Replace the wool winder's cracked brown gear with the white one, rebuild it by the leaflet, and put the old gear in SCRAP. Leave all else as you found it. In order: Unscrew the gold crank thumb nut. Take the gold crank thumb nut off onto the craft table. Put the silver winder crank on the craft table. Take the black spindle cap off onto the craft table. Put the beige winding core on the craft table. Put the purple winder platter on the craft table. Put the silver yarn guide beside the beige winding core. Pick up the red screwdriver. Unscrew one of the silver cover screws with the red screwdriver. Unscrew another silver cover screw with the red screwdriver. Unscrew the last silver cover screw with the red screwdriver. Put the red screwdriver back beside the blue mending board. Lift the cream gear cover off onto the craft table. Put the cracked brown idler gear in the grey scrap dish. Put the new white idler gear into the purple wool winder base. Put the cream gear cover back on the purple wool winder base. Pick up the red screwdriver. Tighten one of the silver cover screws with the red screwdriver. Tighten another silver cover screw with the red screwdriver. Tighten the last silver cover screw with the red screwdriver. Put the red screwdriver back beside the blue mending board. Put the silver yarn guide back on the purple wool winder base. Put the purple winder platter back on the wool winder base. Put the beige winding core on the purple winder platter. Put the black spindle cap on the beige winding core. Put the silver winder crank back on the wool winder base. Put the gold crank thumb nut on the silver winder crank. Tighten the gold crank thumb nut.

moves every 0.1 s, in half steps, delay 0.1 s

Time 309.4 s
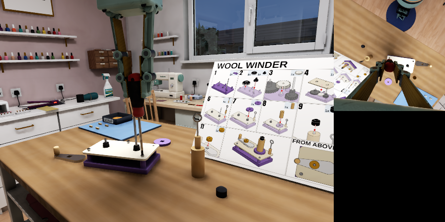C512 R482512374500600500405500531031e447335309

R500500500
R500496500500496500500
R500496500500468500500
R502496500500436500500
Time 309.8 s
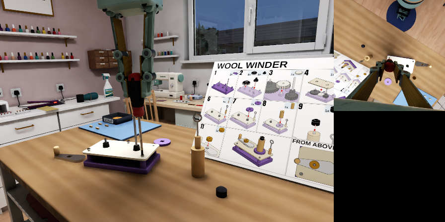C512 R482512374500600500404500527031e447335309

R502500500500420500500
R502500502500418500500
R502500502500418500500
R502500502500418500500
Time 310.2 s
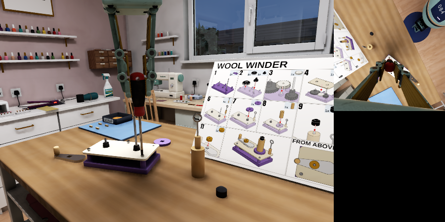C512 R482512374500600500405500470031e447335309

R502500502500418500500
R502498502500418500500
R502498502500418500500
R500500500500418500500
